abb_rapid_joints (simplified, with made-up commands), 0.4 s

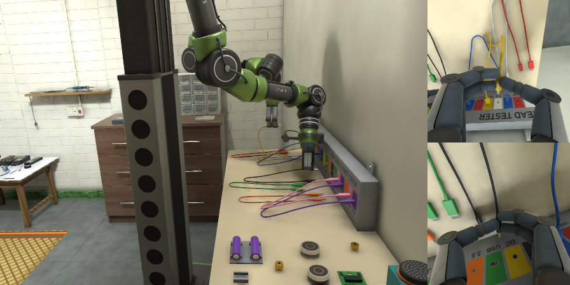R joints -37 7 70 -23 -98 -46, 399 -10 826, 1 16 -99, 8 98 16, 0, tips 0 -8 126, 12 7 130, -12 9 130. L joints -30 -25 115 -37 -104 -71, 283 177 928, 1 -3 -100, 11 99 -3, 0, tips 0 9 125, 12 -7 129, -12 -9 130. Torso joints 801. Base. Camera 321 -1067 1225, -21 94 -27, 98 20 -5
T_ROB_R: MoveAbsJ [-37.4,6.5,69.9,-22.7,-97.8,-46.5], v10, fine, tool0;
T_ROB_R: g_MoveTo 0.0;
T_ROB_R: Set_thumb [0.0,-8.3,125.5];
T_ROB_R: Set_index [11.5,6.9,129.8];
T_ROB_R: Set_middle [-11.5,8.9,130.5];
T_ROB_L: MoveAbsJ [-29.5,-24.7,115.3,-36.5,-104.1,-71.3], v10, fine, tool0;
T_ROB_L: g_MoveTo 0.0;
T_ROB_L: Set_thumb [0.0,8.8,124.9];
T_ROB_L: Set_index [11.5,-7.2,129.4];
T_ROB_L: Set_middle [-11.5,-9.3,130.3];
Set_torso [801.4];
Set_base [0.0,0.0,0.0];

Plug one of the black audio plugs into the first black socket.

T_ROB_R: MoveAbsJ [-37.1,4.6,74.0,-22.3,-98.9,-47.5], v50, fine, tool0;
T_ROB_R: Set_thumb [0.0,8.7,113.1];
T_ROB_R: Set_index [11.5,-8.2,119.4];
T_ROB_R: Set_middle [-11.5,-7.7,118.8];
T_ROB_L: MoveAbsJ [-29.7,-24.2,115.0,-36.0,-103.9,-71.0], v10, fine, tool0;
T_ROB_L: Set_thumb [0.0,-8.1,112.6];
T_ROB_L: Set_index [11.5,8.2,119.2];
T_ROB_L: Set_middle [-11.5,8.6,118.5];
Set_base [0.1,0.1,0.0];
